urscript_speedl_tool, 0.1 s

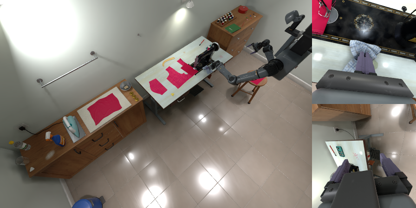R 1195 1418 1576, -33 85 42, 56 53 -64, 94. L 677 1623 1461, -37 82 43, 75 0 66, 3. Base. Camera 1604, -2 88 48, 100 3 0

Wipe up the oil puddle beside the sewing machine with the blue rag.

speedl(in_tool([0.000, 0.000, 0.000, 0.00, 0.00, 0.00]), a=5) # right
rq_move(0) # right
speedl(in_tool([-0.081, -0.032, -0.056, 0.04, -0.01, -0.05]), a=5) # left
rq_move(255) # left
set_base([0.000, 0.000, 0.00])
